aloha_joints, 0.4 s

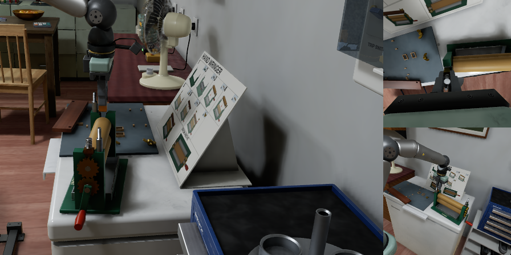R joints 21 19 3 93 5 69 -12, 524 -139 188, 2 10 -99, -15 -98 -10, 14. Torso joints 459. Base. Camera 489 -1316 563, 21 91 -36, 98 -21 6
[0.367, 0.326, 0.053, 1.622, 0.092, 1.212, -0.201, 0.13, 0.459, 0.000, 0.000, 0.000]

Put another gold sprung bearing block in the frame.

[0.362, 0.334, 0.048, 1.631, 0.080, 1.191, -0.197, 0.00, 0.459, 0.000, 0.000, 0.000]
